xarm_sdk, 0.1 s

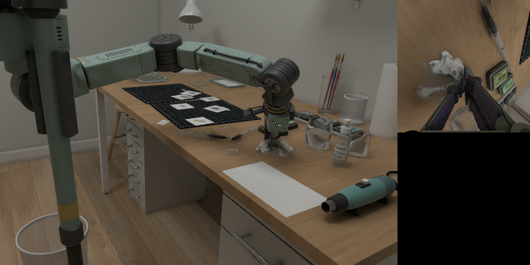R 475 -571 761, 53 1 -84, 81 29 51, 2. Camera -454 -579 1101, 91 23 -34, 25 -97 4
arm.set_servo_cartesian([475.1, -570.6, 760.6, 148.7, 8.4, 104.5])
arm.set_gripper_position(14)

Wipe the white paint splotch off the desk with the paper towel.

arm.set_servo_cartesian([470.8, -563.8, 760.6, 147.5, 8.4, 104.3])
arm.set_gripper_position(34)
